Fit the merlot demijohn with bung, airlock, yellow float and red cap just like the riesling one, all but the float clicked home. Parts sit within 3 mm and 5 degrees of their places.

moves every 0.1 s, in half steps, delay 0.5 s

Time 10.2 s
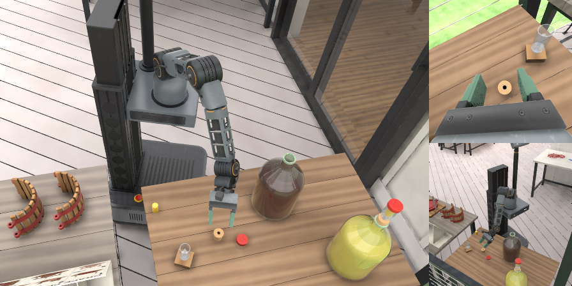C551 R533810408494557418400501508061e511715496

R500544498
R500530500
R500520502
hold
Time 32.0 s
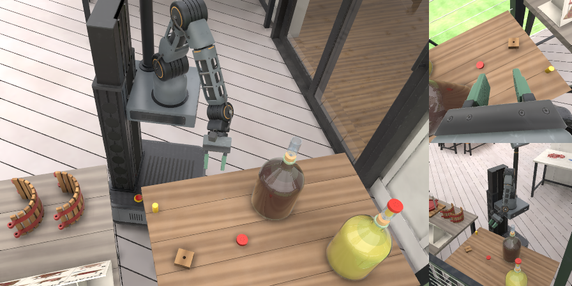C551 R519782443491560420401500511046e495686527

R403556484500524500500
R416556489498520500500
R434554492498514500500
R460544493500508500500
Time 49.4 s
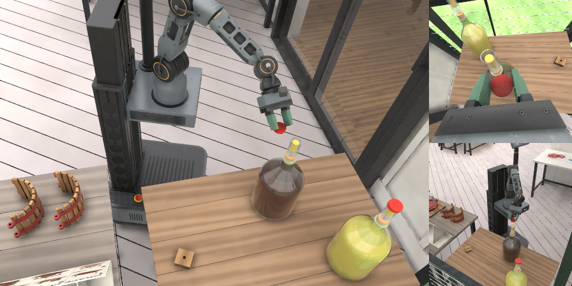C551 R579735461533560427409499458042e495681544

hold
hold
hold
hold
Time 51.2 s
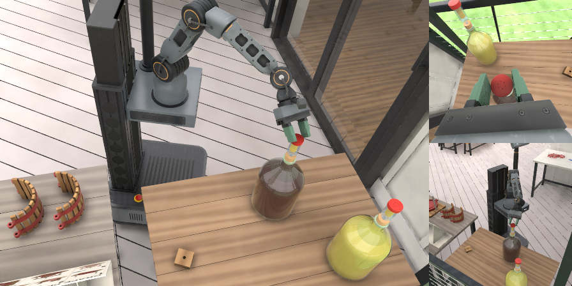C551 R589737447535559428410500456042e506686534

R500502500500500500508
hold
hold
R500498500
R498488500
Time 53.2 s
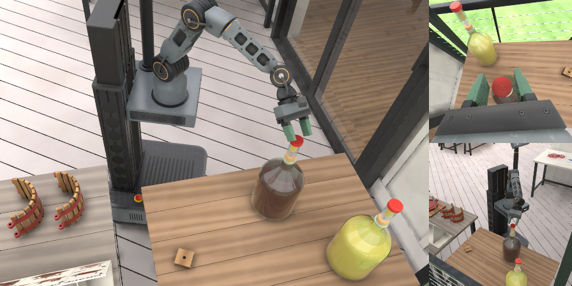C551 R589734447535559428410500456036e505686534

R502512500502500500500
R502518500
R502520498502500500500
R500524498504500502500
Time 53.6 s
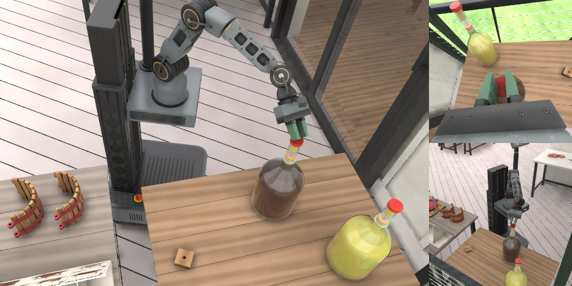C551 R589734447535559428410500456020e505686534

hold
hold
R502530496
R502534496506500504500
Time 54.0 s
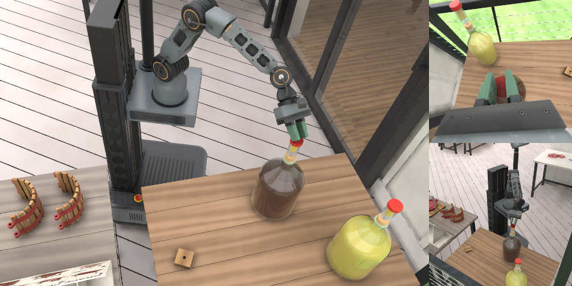C551 R589735447536559428410501456020e505686534

R502536496
hold
hold
R500520498504502504500
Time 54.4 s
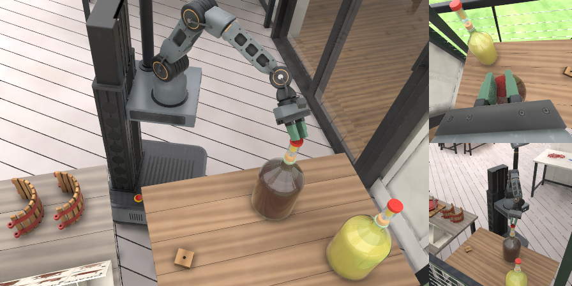C551 R589735447536559428410501456020e506686534

R496502506504502502540
R487476526502500500540
R476450549498500500540
R465438571498500500540
R463450577498500500540
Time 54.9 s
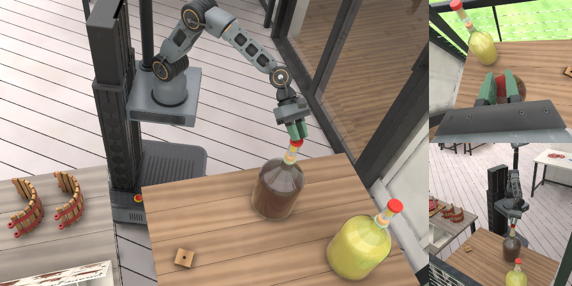C551 R589735447536560428410500455020e506686534

R463464575500500500540
R465472567500500500540
R476482549500500500540
R485490531500500500539
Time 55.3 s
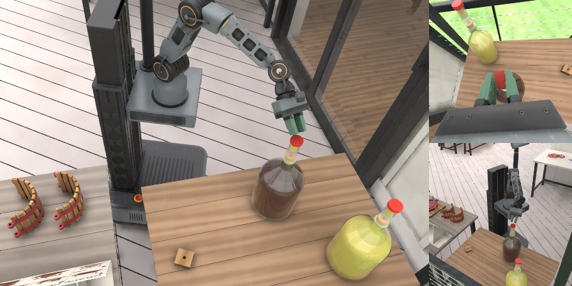C551 R585728454535560428410500456023e498683541

hold
R498500504
hold
hold
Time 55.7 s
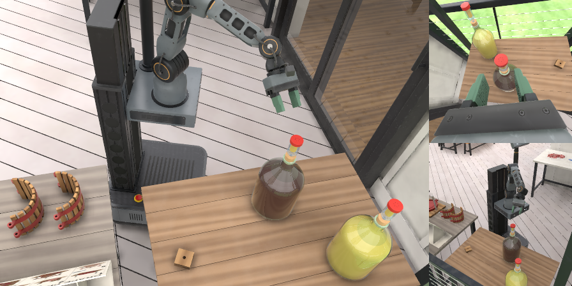C551 R577721470536559427410500456064e487680549

hold
hold
hold
R507504486500500500462
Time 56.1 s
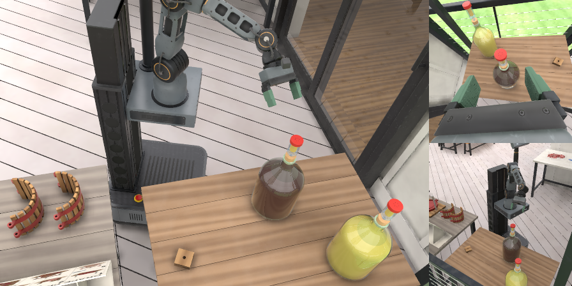C551 R577720472536559428410500456094e486680550

R515510471
R526520451
R532524437
R535528431
R535530431500500500500
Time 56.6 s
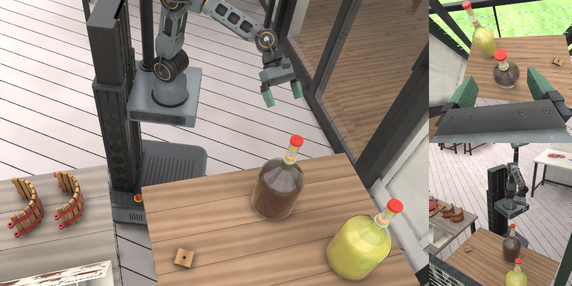C551 R577720471536559428410500456094e486680550

R530532439
R526536449
R515538465
R509538482
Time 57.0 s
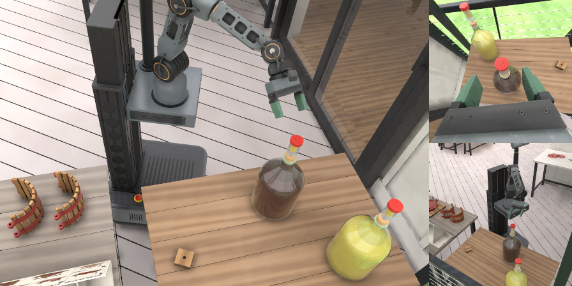C551 R583725459536559428410500456068e496682543

R502530494
R502520498
hold
R500502500
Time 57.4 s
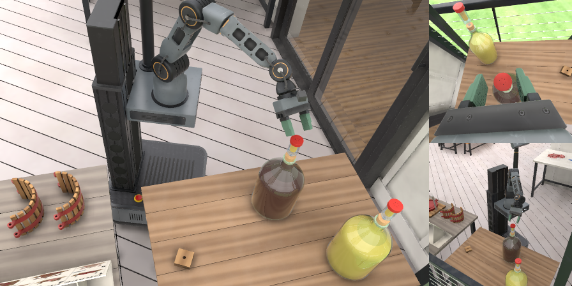C551 R589733448535560428410500456056e504686535

hold
hold
hold
hold
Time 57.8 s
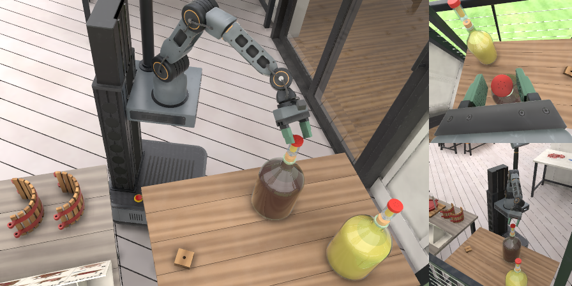C551 R589737447535559428410500456056e506686534

hold
R500500500500500500483
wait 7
R500500500500500500496
hold
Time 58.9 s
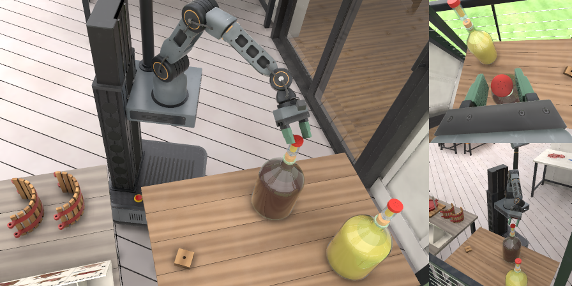C551 R589737447535559428410500456043e506686534

hold
R500498500
hold
R500496500
hold
hold
hold
hold
R498496502
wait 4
R500500500
hold
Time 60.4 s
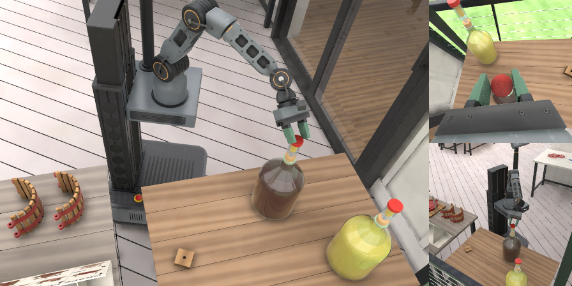C551 R589737447536560428410500456042e506686534

hold
R498502502500500500514
hold
hold
R500502500
hold
R500500500
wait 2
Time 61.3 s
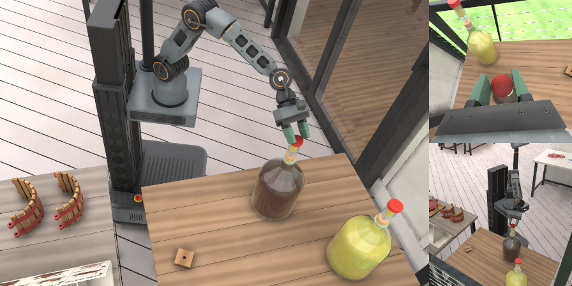C551 R589737448536559428410500456042e506686534

R498486504
R494472512500500500538
R485454531
R474448553
R467448569
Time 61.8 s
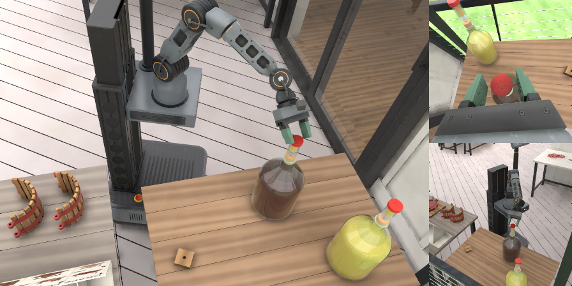C551 R589737448535560428410500456056e506686534

R463458575
R465468571
R470474561
R478482543
